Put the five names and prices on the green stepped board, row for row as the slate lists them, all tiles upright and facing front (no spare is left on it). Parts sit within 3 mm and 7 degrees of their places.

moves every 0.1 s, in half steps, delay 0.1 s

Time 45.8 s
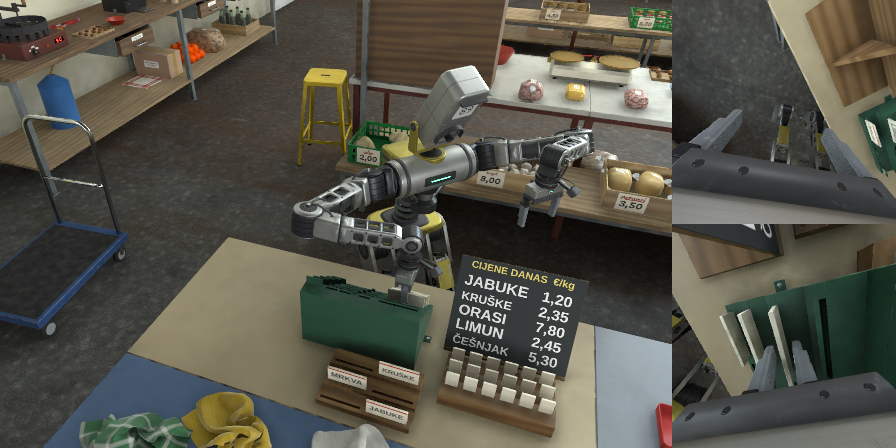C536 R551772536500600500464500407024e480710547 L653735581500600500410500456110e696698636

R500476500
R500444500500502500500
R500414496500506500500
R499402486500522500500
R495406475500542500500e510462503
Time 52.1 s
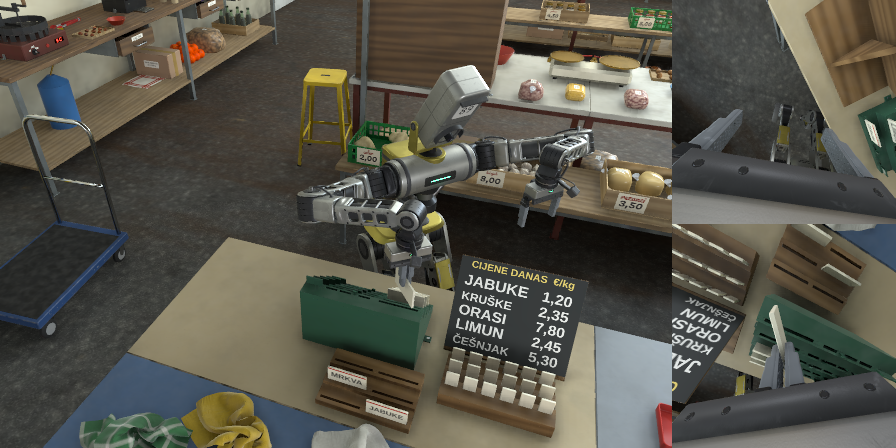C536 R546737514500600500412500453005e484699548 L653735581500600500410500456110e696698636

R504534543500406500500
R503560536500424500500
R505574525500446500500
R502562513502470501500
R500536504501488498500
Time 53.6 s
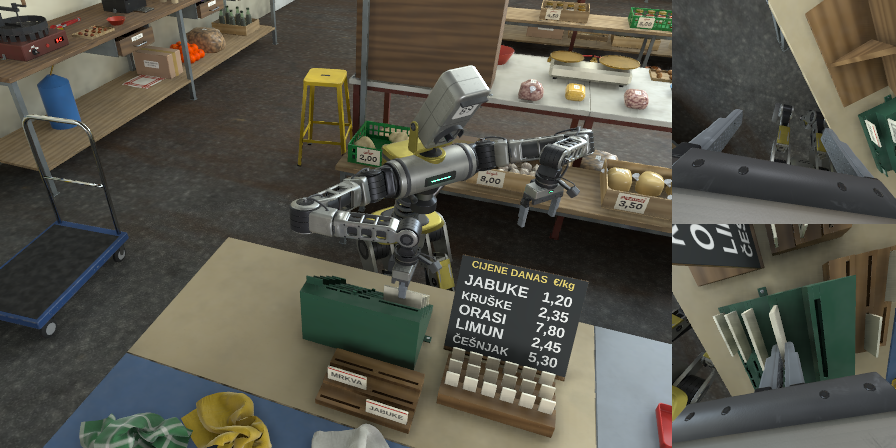C536 R547759524500600500465500407005e479708549 L653735581500600500410500456110e696698636

R500514500
R500510500
hold
hold
R500502500500500500527
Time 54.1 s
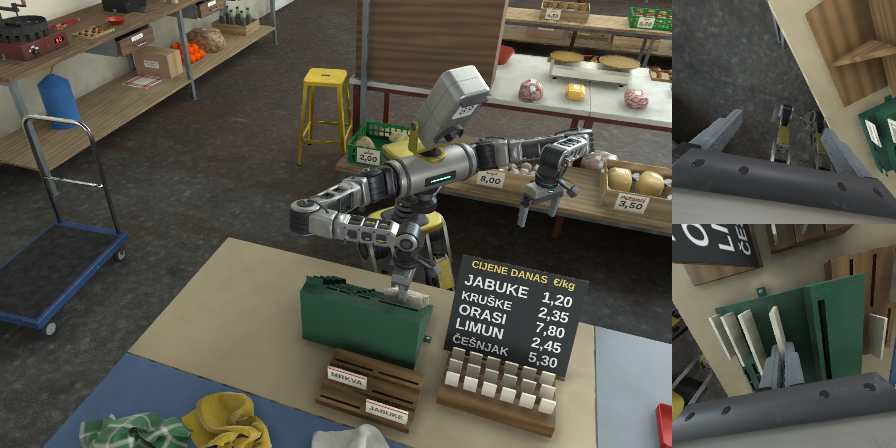C536 R547762524500600500464500407005e479709548 L653735581500600500410500456110e696698636

hold
hold
hold
R500498500
R500488500
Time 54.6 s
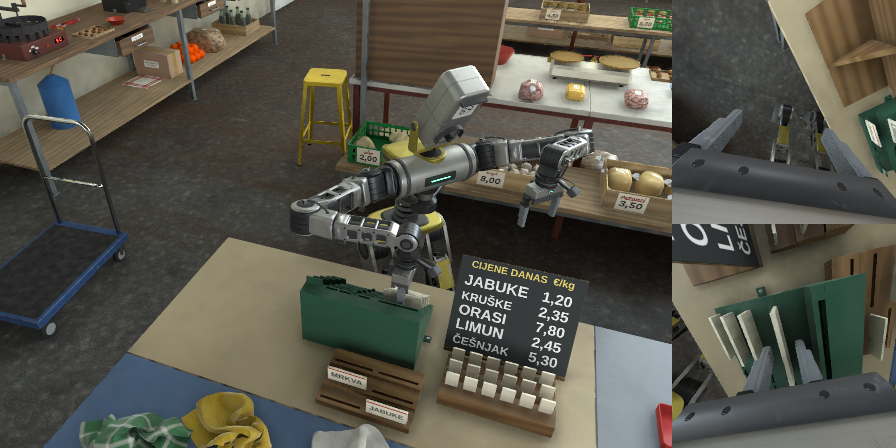C536 R547762524500600500464500407032e479709548 L653735581500600500410500456110e696698636

R500474500
R500448500500502500500e504478502
R500426496500506500500
R497432485501522503500
R491454470504542505500
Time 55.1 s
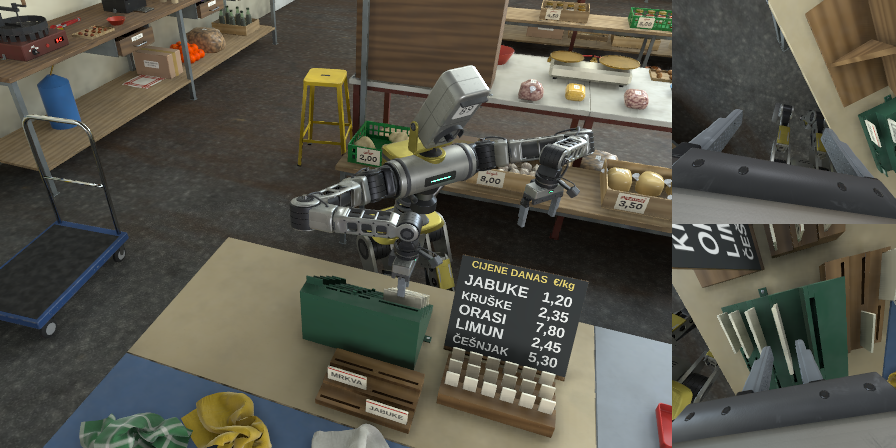C536 R547751524500600500463500407032e480705549 L653735581500600500410500456110e696698636

R487476452507566504500
R485492440509586505500
R483502434511594506500e526488485
R485502431509596505500
R487498432508598502500
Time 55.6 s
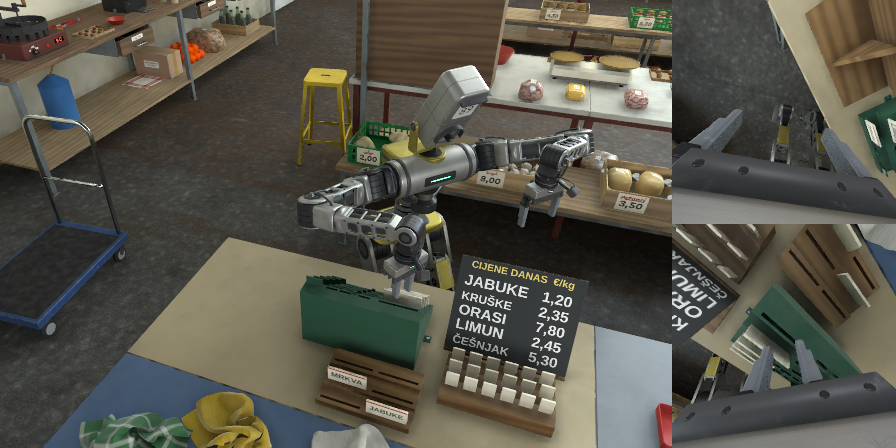C536 R543745508498600510410503457032e487701545 L653735581500600500410500456110e696698636

R487500432510598499500
R488502430509596496500
R488504430509596496500
R488510430508598493500e520502488
R489524428507598492500e517506489
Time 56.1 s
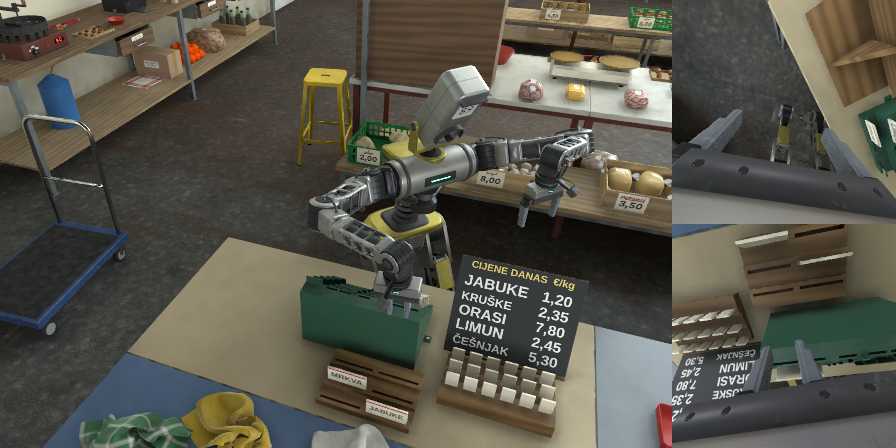C536 R540745491511598515408504538032e493701541 L653735581500600500410500456110e696698636

R488558425505596491500e509524491
R489590424503596490500e506538489
R487612423501598489500e503548490
R487618423499596490500e507550492
R487614427497590489500e511546492
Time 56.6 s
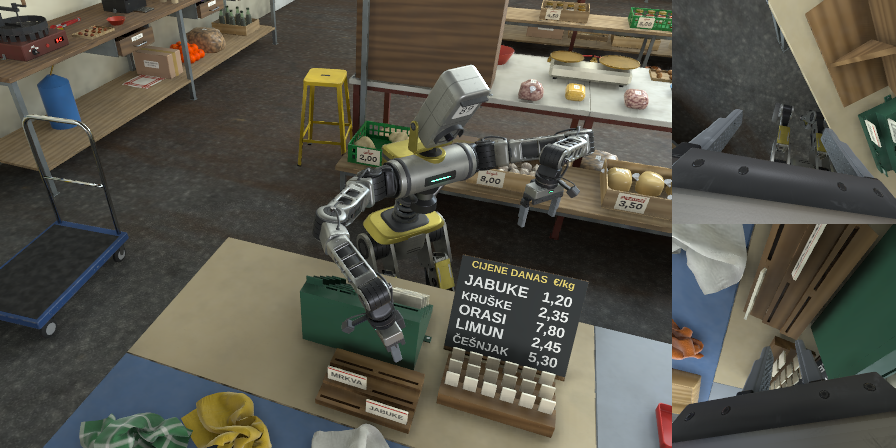C536 R536766469529596499484506599032e497711537 L653735581500600500410500456110e696698636

R488600434496578491500
R490568456497554494500
R496536478497528496500
R500514491496512498500
hold
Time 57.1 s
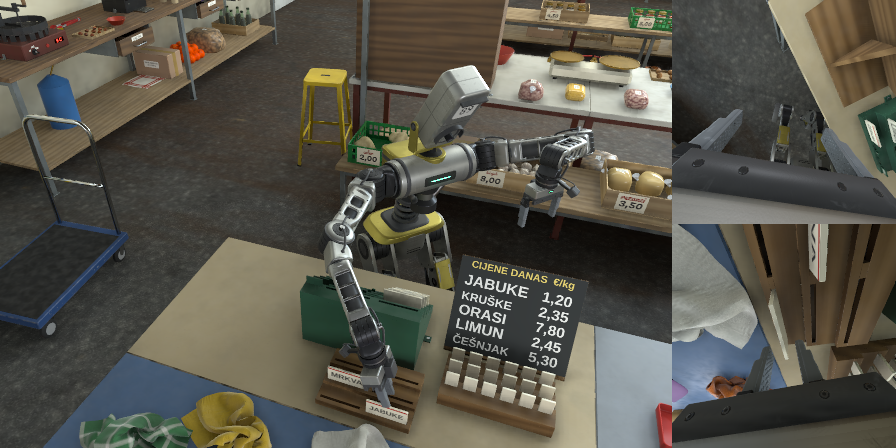C536 R533785457530594481536507593032e500719535 L653735581500600500410500456110e696698636

hold
hold
R500518500
R500536500501498503500
R500542500
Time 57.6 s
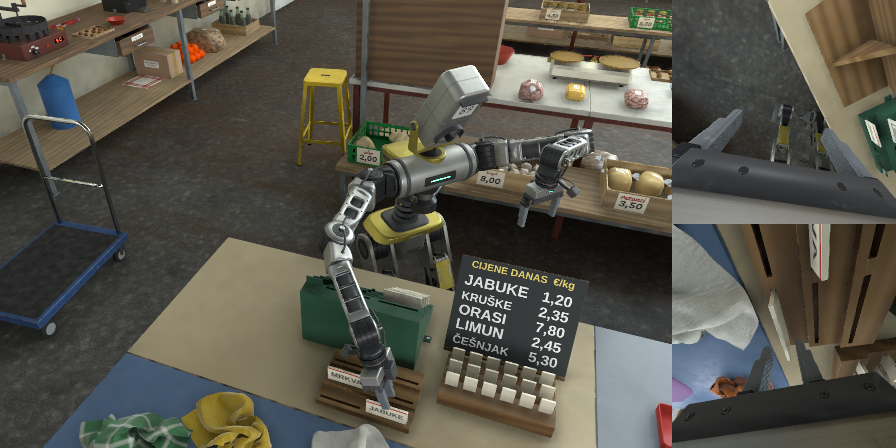C536 R534787456530593480537508593032e500719535 L653735581500600500410500456110e696698636

R500534500500500500500
R500522500
R500512500500500500468
hold
hold
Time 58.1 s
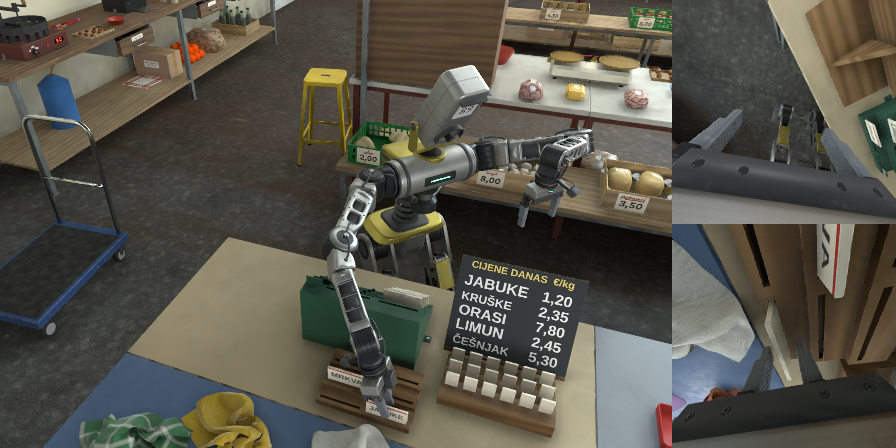C536 R534795456529594481536508593009e503723535 L653735581500600500410500456110e696698636

hold
hold
R500498500
R500496500
R500490500
R500480500
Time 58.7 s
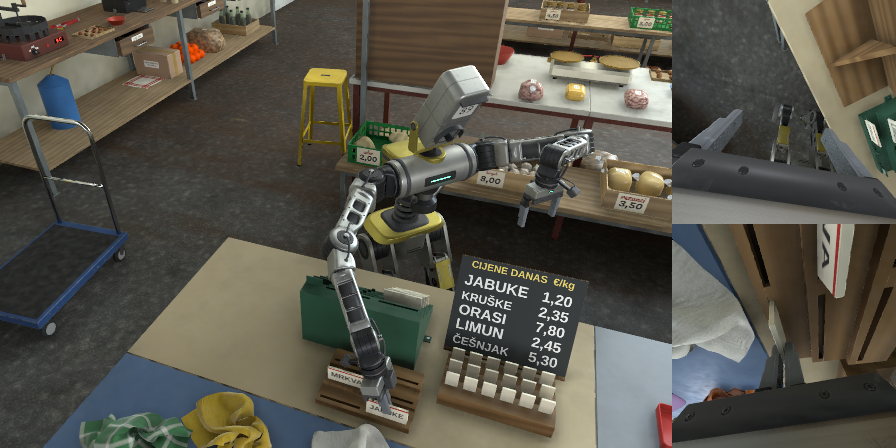C536 R534794456529594481536508593005e503723535 L653735581500600500410500456110e696698636

R500456500
R501432503500494500500
R503416515500478500500
R509408530501458498500
R511406547503432499500
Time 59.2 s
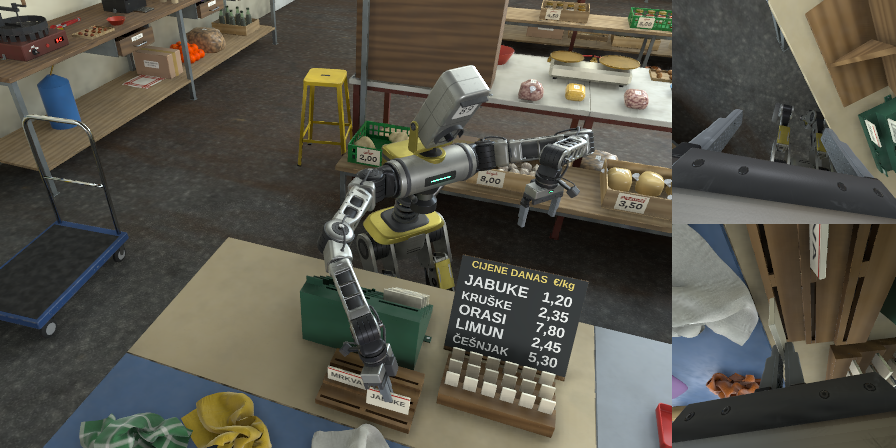C536 R534781458530594483529508595005e499717536 L653735581500600500410500456110e696698636

R513406559504414502500
R512406566504404502500
R513406568504402502500
R511412567504402502500
R510424567504400502500
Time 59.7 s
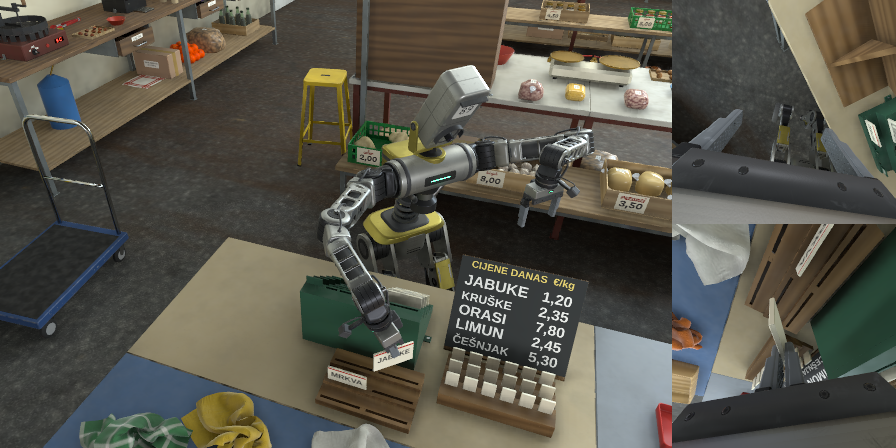C536 R537755473533594510454506588005e499707537 L653735581500600500410500456110e696698636

R510450567504400502500
R509474564504400502500e512476502
R505490562503402504500e504482502
R504496559501402503500e493488505
R504500556501402503500e490478510
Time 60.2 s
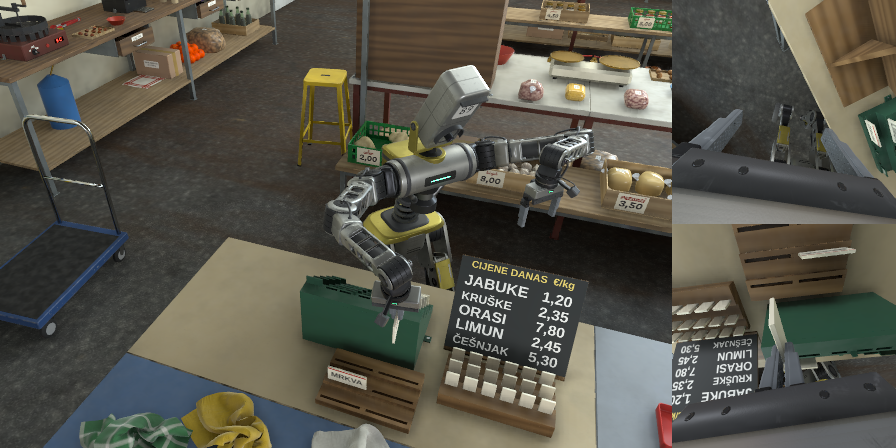C536 R539743491508594533401503515005e503701537 L653735581500600500410500456110e696698636

R504500556501402503500e491468513
R506500556501404503500e488474514
R506500551499404502500e485476515
R505500546499410502500e485476515
R505498541499422502500e484484512
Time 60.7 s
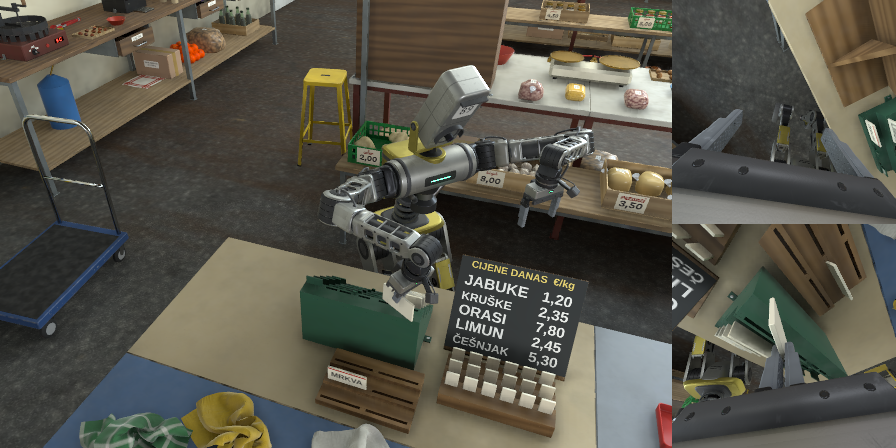C536 R541743507475594522435500424005e499693541 L653735581500600500410500456110e696698636

R505498528500446500500e489494508
R504500514500472500500
R502500505502490501500
hold
R500500500
